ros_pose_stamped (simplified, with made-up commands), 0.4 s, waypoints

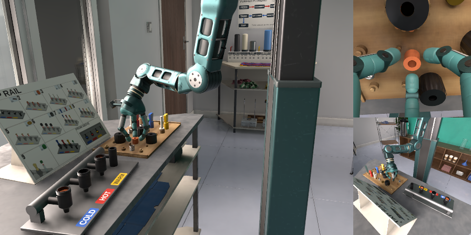R 410 -120 37, 0 0 -100, -67 -74 0, 34, tips 0 -25 153, 22 13 153, -22 13 152. Base. Camera 43 930 439, 18 -94 -29, -98 -18 -3
pose: {position: {x: 0.4097, y: -0.1200, z: 0.0374}, orientation: {x: 0.933, y: -0.359, z: 0.000, w: 0.000}}
gripper: {position: 0.0339}
thumb: {thumb_x: 0.0000, thumb_y: -0.0254, thumb_z: 0.1526}
index: {index_x: 0.0217, index_y: 0.0125, index_z: 0.1527}
middle: {middle_x: -0.0220, middle_y: 0.0127, middle_z: 0.1523}
base: {forward: 0.0000, left: 0.0000, turn_left: 0.000}

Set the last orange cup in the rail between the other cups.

pose: {position: {x: 0.4097, y: -0.1200, z: 0.0364}, orientation: {x: 0.933, y: -0.359, z: 0.000, w: 0.000}}
gripper: {position: 0.0309}
thumb: {thumb_x: 0.0000, thumb_y: -0.0224, thumb_z: 0.1526}
index: {index_x: 0.0187, index_y: 0.0105, index_z: 0.1527}
middle: {middle_x: -0.0200, middle_y: 0.0117, middle_z: 0.1523}
